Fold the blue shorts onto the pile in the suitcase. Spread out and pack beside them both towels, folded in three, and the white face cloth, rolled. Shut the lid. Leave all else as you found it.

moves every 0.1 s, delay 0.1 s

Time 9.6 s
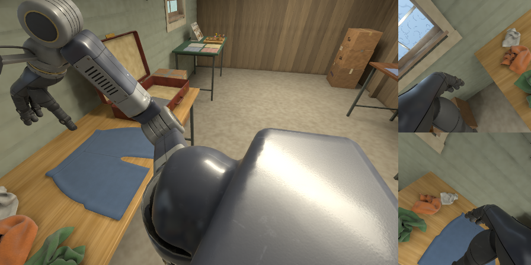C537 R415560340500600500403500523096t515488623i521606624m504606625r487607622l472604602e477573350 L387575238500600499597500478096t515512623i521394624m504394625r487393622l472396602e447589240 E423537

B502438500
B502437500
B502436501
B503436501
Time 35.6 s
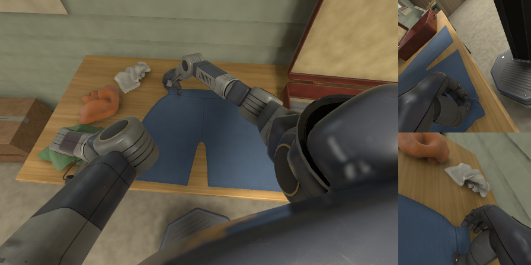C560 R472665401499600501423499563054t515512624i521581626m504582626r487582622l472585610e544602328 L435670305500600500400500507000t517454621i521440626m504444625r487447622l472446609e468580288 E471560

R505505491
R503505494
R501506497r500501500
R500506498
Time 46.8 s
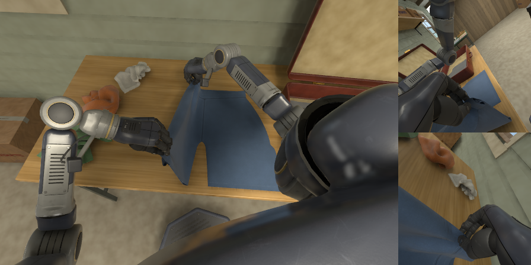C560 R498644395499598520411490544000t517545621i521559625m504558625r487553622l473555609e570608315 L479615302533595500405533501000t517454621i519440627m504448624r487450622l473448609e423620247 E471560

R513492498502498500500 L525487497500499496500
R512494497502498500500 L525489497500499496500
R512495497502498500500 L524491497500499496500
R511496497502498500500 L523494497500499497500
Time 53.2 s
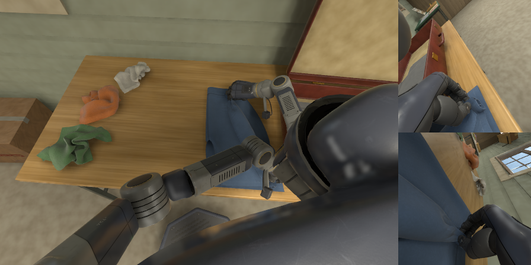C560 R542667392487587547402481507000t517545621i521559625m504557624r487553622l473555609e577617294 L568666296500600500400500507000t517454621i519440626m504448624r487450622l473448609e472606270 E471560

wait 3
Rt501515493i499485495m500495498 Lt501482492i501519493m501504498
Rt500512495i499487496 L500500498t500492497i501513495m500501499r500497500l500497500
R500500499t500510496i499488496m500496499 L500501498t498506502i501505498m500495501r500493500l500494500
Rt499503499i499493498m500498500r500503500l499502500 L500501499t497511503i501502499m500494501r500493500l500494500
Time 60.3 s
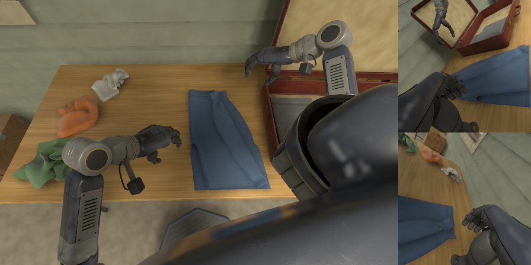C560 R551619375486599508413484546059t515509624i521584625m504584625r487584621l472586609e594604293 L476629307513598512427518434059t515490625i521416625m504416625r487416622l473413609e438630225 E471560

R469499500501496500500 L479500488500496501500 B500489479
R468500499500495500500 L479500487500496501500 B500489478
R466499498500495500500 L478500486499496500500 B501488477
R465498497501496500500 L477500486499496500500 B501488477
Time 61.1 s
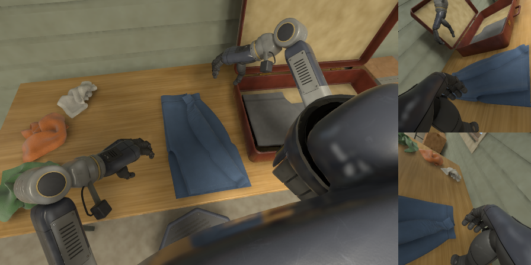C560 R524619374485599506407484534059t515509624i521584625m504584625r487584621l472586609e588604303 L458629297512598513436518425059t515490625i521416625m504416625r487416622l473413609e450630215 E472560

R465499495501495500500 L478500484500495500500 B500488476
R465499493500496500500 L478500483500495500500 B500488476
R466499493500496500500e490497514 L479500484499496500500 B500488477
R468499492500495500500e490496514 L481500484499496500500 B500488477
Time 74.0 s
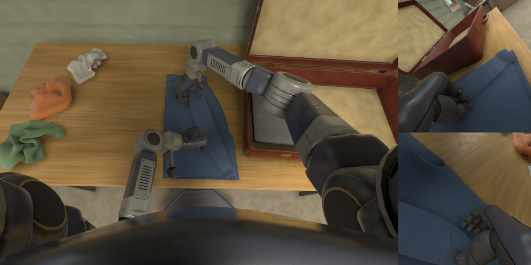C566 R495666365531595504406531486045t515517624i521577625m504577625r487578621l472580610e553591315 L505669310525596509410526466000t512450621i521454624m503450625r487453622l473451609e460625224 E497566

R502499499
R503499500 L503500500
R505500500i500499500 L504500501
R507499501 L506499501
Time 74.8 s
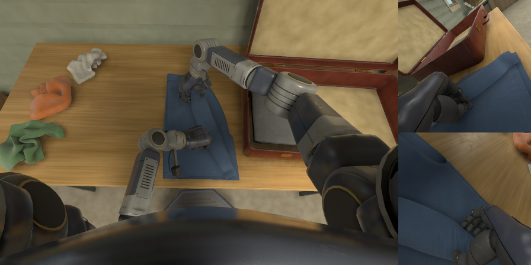C566 R499666366531595504406532486045t515517624i521578625m505577625r487578621l472580610e556592315 L509668311525597509410526466000t512450621i521454624m503450625r487453622l473451609e459626225 E497566

R514499504 L512499503
R515499504 L513499504
R515499504 L513500503
R514499503i501500500 L512500503
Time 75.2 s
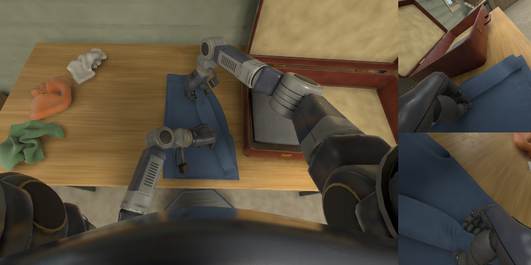C566 R505666368531595504406532486045t515517624i520576625m505577625r487578621l472580610e559592314 L514668312525597508410526466000t512450621i521454624m503450625r487453622l473451609e455627229 E497566

R513499503 L512500503
R512500503 L510500502
R511500502 L509499501
R508499501 L507499501
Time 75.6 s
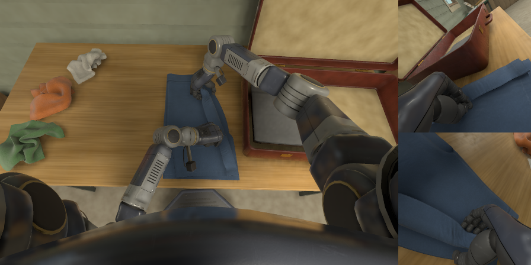C566 R511666370531595504406532486045t515517624i521577625m505577625r487578621l472580610e562592314 L519668314525597508410526466000t512450621i521454624m503450625r487453622l473451609e451628233 E497566

R504499500 L503500500
hold
hold
hold
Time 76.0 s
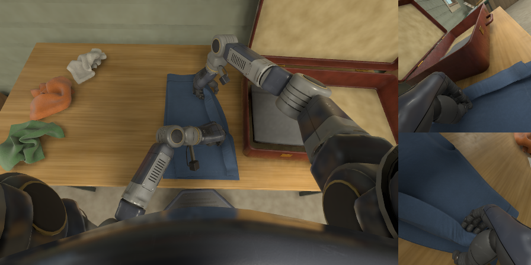C566 R513666370531595504406532486045t515517624i521577625m505577625r487578621l472580610e563592314 L521668314525597509410526466000t512450621i521454624m503450625r487453622l473451609e450628235 E497566

hold
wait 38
R503499500 L503499500
R506499501t500501500r500497500l500497500 L506499500
R508500501t500500501r500499500l500499500 L507500499
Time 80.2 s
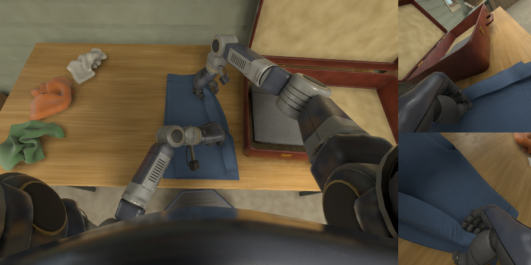C566 R513666370531595504406532486045t515517624i521577625m505577625r487578621l472580610e563592314 L521668314525596509410526466000t512450621i521454624m503450625r487453622l473451609e450628235 E497566

R508500501t500500501 L508500499
R508499501t500499500r500501500 L509500500
R509499502t500500499m499499500 L509499500
R509500502 L509499500
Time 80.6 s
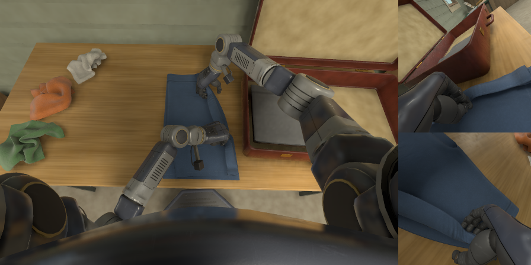C566 R517666371531595504406532486045t515517625i521577625m505577625r487576621l472578610e565592314 L525668314525597509410526466000t512450621i521454624m503450625r487453622l473451609e447629238 E497566

R509500502 L510500499
R510499502 L509500500
R510499502r500498500l500498500 L509499500
R510500502t500505500i500497500m500499500r500495500l500495500e503496502 L509499499
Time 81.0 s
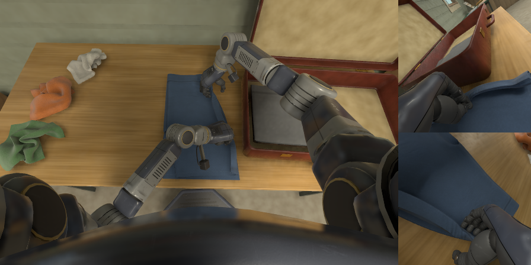C566 R521666373531595504406532486045t515517624i521577625m504576625r487577621l472578610e566592313 L529668315525597509410526466000t512450621i521454624m503450625r487453622l473451609e444629243 E497566

R510500502t500500501i499500500m501500500r500499500l500499500 L509499500
R510499502t500504500i500498500m500499500r500496500l500497500 L508500500
R508499501t499500500i500499500m500500501r500501500l500501500 L508499500e493499514
R507499501t500499500i500499500m500499500r500502500l500502500 L507499499e494498513
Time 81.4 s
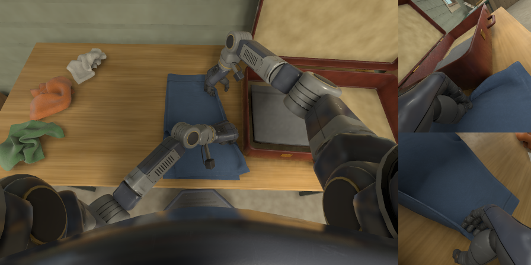C566 R525666374531595504406532486042t515519625i521576625m504576625r487574621l472576610e568591314 L532668315525597508410526466000t512450621i521454624m503450625r487453622l473451609e442629249 E497566

R507499501t500499500 L505500500e496498511
R507499501 L505500499e497499509
R506499501m500499500 L504499499
R505499501r500499500 L503499499
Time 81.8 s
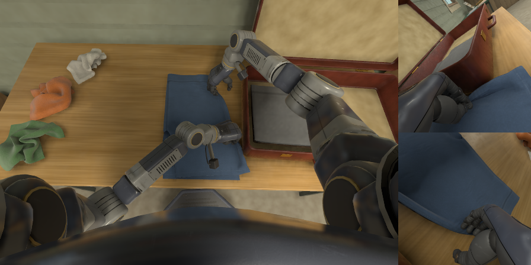C566 R528666375531595504406532486041t515519624i521575625m504575625r487575621l472577610e569591313 L535668315525597509410526466000t512450621i521454624m503450625r487453622l473451609e440628253 E497566

R503498500 L502499499t506482490
R502492499 L500495499t505488494i499508496m502506497r500498500l499498500
R502485499 L499488499t503501501i500496501m501500499r500494500l500495500
R501478499 L498482499500499500500t503512503i500494500m500494499r501494499l499492500
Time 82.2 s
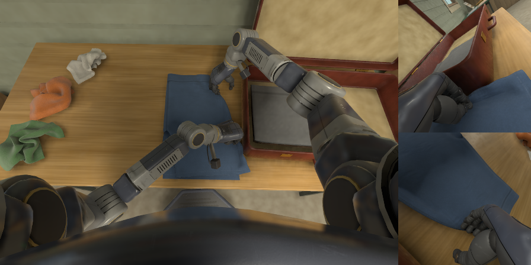C566 R530664375531595504406532486040t515519624i521575625m504574625r487575622l472577610e571590313 L536667315525596509410526466000t512451621i521454624m504450626r487452622l472450609e440628254 E497566

R501474499500503501500t500499500i500501500m500502500r500502500l501501500 L498478499500498501500i500491501m500495500r500493500l500494500
R501475498501509503500 L496479500499495501500t503517503i500489501m501493500r500492500l500490500
R501479497502513504500t500497500i500502500m500502500r500503500l500502500 L493481501499492502500t503515504m500495501r500495500l500494500
R501481496502515505500t500498500e521501491 L489482501499490503500t503518504i500487502m500493500r500491500l500492500
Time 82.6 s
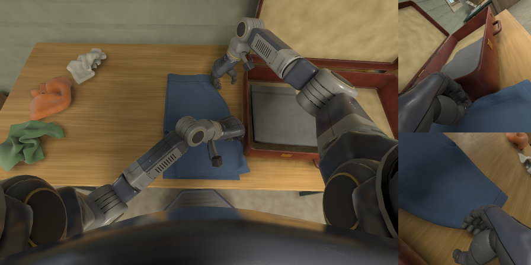C566 R531655375530595503405530492042t515519624i521575625m504576625r487576621l473578610e576589312 L535659315524597509411525463000t512453620i521449624m504444625r487443621l472442609e440628254 E497566

R501481495502516505500t500497500i500502500m500502500r500502500l500502500 L486482502498490503500t501506501i500495500m500495500r500495500l500496500
R502482493502516505500i500502500 L483484504498491502500t500508500i500492500m500491500r500492500l500492500
R501484492501515505500t500498500i500503500m500503500r500502500l500502500 L480484505498491502500t500503500i500497500m500496500r500498500l500497500
R501485491501514505500i500502500m500502500 L477485505498491503500t500508500i500492500m500493500r500493500l500493500
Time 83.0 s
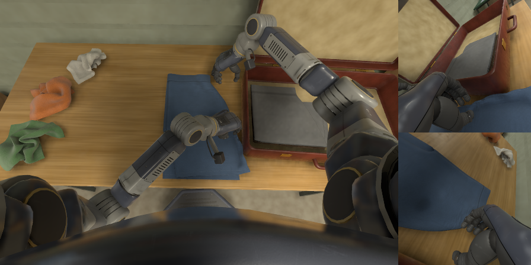C566 R531646373522598499404521519047t515516624i521578625m504578625r487578621l473580610e587591306 L528650317518598510417521448021t515471624i521435625m504435625r488434621l473432609e441629250 E497566

R501485490502514505500t500498500i500502500m500502500r500502500l500502500 L475486506499491503500t500504500i500496500m500497500r500497500l500497500
R501486489502514505500 L474486507499492502500t500507500i500493500m500493500r500493500l500493500
R501487489502513504500t501497500i500502500m500502500r500502500l500502500 L473487507498492502500t500504500i500497500m500496500r500496500l500496500
R500489488501512504500 L472488507498492502500t500507500i500494500m500494500r500494500l500494500
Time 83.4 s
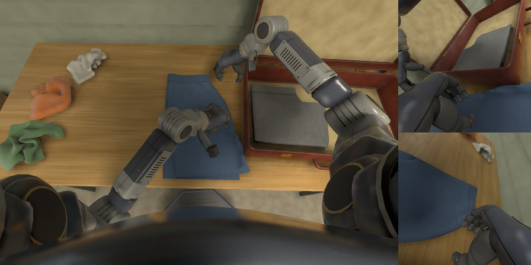C566 R531641370515599498408514537051t514514624i521580625m504580625r487580621l472582610e592594300 L518645320514599510423517438032t515476624i521429625m504430625r487429621l473427609e442629247 E497566

R500490488501512504500i500502500m500502500r500502500l500502500e510505486 L470489508499492502500t500504500i500497500l500497500
R501491488501511504500t500499500 L470489508499493502500t500506500i500494500m500495500r500495500l500495500
R501492488501511503500t500498500i500502500m500502500r500502500l500502500 L471490508499494502500
R500493488501510503500i500501500m500501500 L472491507499494502500t500505500i500495500m500496500r500495500l500495500
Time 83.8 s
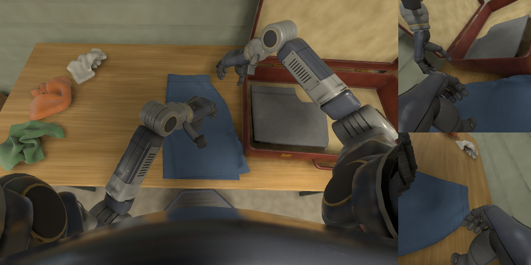C566 R531637365508600498416508553055t515512624i521582625m504582625r487582621l472585610e596597294 L506640324510599509431514429044t515483624i521424625m504423625r487423621l473421609e443629245 E497566

R500494489501509503500i500501500m500501500r500502500 L473492507499494502500m500497500
R500495489501508502500 L474493507499495502500t501504500i500497500m500496500r500496500l500496500
R500495489501508502500t500499500i500501500m500501500l500501500 L475493506499495502500i500497500m501497500r500497500l500497500
R500496490501507502500 L476494506499495501500t500503500i500497500m501497500r500497500
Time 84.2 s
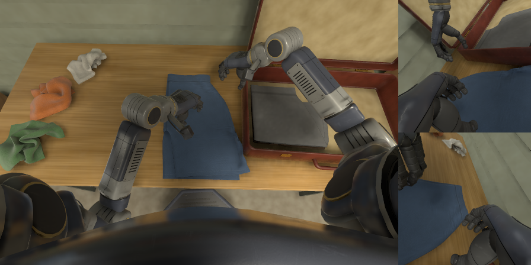C566 R531634360503600499425503566058t515510624i521583625m504583625r487584621l472586610e598602286 L493637328507599508438510422055t515488624i521418625m504418625r487417621l473415609e443629247 E497566

R500497491501506502500 L480495505499496501500m500498500l500499500
L488497503
R500499498500501500500
R500499499
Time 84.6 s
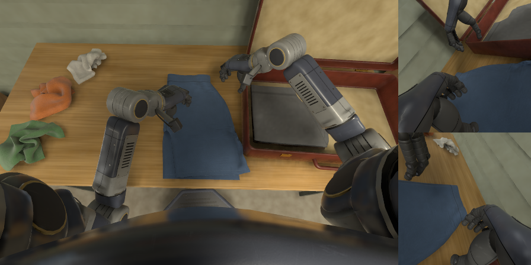C566 R531633357501600501430500572059t515510624i521584625m504584625r487585621l472587610e598604283 L486635330505600507441509419060t515491624i521416625m504416625r487415621l473413609e442629248 E497566

hold
R499499498t500499500i500501500m500501500r500501500 L499500499t500501500i500499500m500499500r500499500l500499500
R497501495500502500500 L497503501500499500500
R494504491500504500500t500498500i500502500m500502500r500502500l500502500 L495506504500497500500t500502500i500498500m500498500r500498500l500499500
R493506489500505500500 L493508506499496501500l500499500
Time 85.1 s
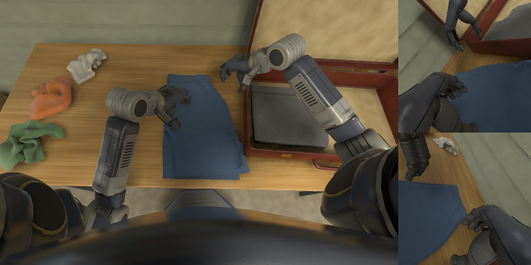C566 R531633356501600500432500573061t515509624i521585625m504585625r487585621l472587610e598605282 L485636331505600507442508419061t515491624i521415625m504415625r487414621l473412609e442629247 E497566

R492508487500506500500t500497500i500503500m500503500r501503500l501502499e497508492 L491509506499496501500t500503500i500497500m500497500r500497500
R491510486500507500500i500502500m500502500 L491511507499496501500i500498500r500498500
R490512485500508500500t500497500i500503500m500503500r500503500l500502499 L491514508499495501500t500503500i500497500m500497500r500497500l500497499
R490514484500508500500 L490515508499494501500l500498499
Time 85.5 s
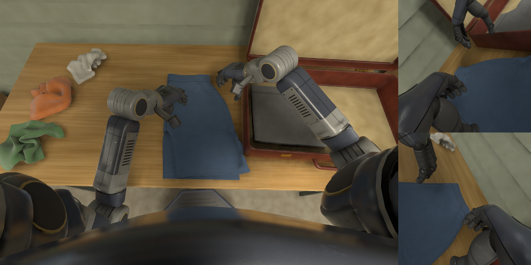C566 R527637351501600500439500579066t515506624i521587625m504587625r488588621l473590609e595610277 L482641334503600505447506415067t515494624i521412625m504412625r487412621l473411609e442629248 E497566

R491516485500509500500t500497500i500503500m500503500r500503500l500503500 L491516507498494500500t500503500i500497500m500497500r500497500l500497499
R492517486500510500500 L492517507498494501500t500503500l500497499
R492518486500509500500t500496500i500503500m500503500r500503500l500503499 L492517507499493501500t500503500i500497500m500497500r500497500l500497499
R494520488500509499500l500502499 L494518505499493501500t500503500i500497500m500497500r500497500l500498499
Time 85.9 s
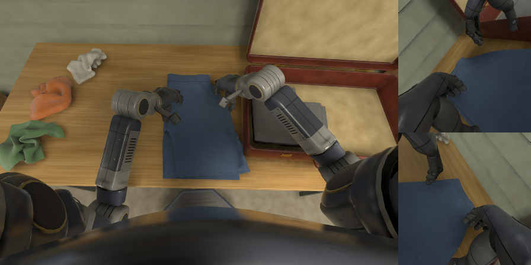C566 R524644345500600500450500586072t515504624i521590625m504590625r488591621l472592608e591615271 L478647338501600503454503411072t515497624i521409625m504409625r487409621l473407608e442629247 E497566

R495521489500510499500t500497500i500503500m500503500r500503500l500504499e487512483 L496519503498494501500t500503500i500497500m500497500r500497500l500498499
R497521491500510500500t500498500l500502499 L498518503499495501500
R498521493500508500500 L500518502500497500500l500500501
R499520494500505500500 L500518501500499500500
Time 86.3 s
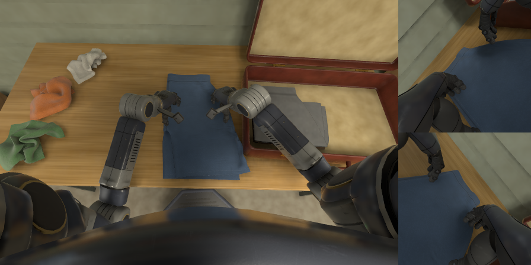C566 R522653341500600500463500593079t515500624i521593625m504593625r488594622l473595607e585621263 L476655340500600501463500407079t515500624i521406625m504406625r487405621l473405607e443629246 E497566

R499520495 L500516500l499500500
R500520496 L500515500l500499500
R500519497 L500514500
R500516498 L500512500
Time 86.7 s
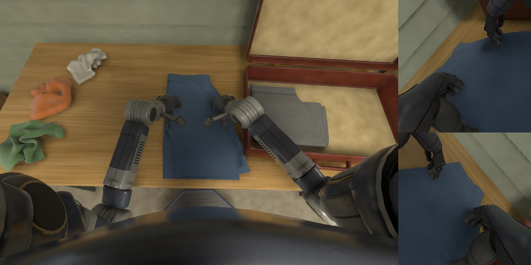C566 R521662339500600500467500594079t515499624i521594625m504594625r488595622l473593608e583623258 L476663341500600500464500407080t515501624i521406625m504406625r487405621l473406608e445629244 E497566

R500513498 L499509499
R500507498 L499505499
hold
hold
